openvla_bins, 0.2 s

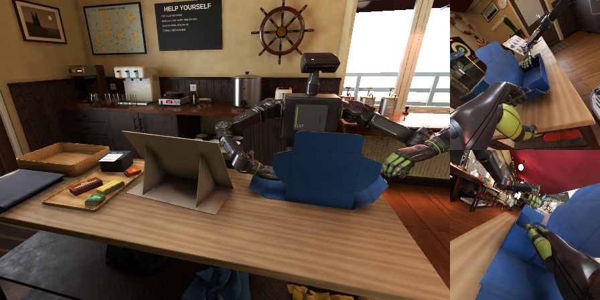R 256 163 996, 50 81 31, 82 -34 -45, 29, tips 55 104 75, 27 143 97, 4 153 102, -18 144 98, -41 124 82. L 648 90 882, -26 88 40, 97 23 13, 56, tips 15 -11 124, 21 -82 125, 4 -82 125, -13 -83 121, -27 -85 109. Base. Camera 518, -1 -93 -36

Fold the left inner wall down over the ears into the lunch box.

128 128 128 128 128 128 88 128 127 128 128 128 128 128 128 128 128 128 128 128 128 129 116 135 134 132 133 137 149 128 128 128 128 128 128 128 128 128 128 128 128 128 128 128 128 128 128
